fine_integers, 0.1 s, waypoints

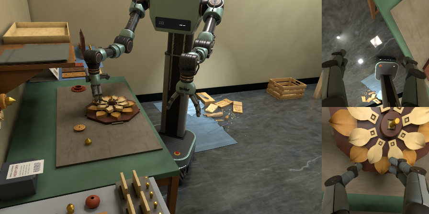R 606 -271 93, 0 0 -100, 68 73 0, 61, tips 0 -40 145, 12 39 147, -12 39 146. L 656 238 160, 0 0 -100, 0 -100 0, 126, tips 0 75 145, 12 -74 147, -12 -74 147. Base. Camera 1687 457 720, -84 -27 -47, -33 94 5
60647,-27141,9272,-11505,-29203,12,6135,0,-3965,14543,1152,3883,14680,-1151,3876,14643,65642,23790,15982,31415,9,-43,12610,0,7514,14545,1152,-7407,14653,-1151,-7408,14653,0,0,0

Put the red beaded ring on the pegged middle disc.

58321,-30162,9167,-11190,-29335,-8,6367,0,-4085,14540,1151,4026,14675,-1152,4024,14638,65592,23673,16035,31424,8,-16,12610,0,7515,14544,1152,-7410,14652,-1152,-7410,14652,-31,21,2
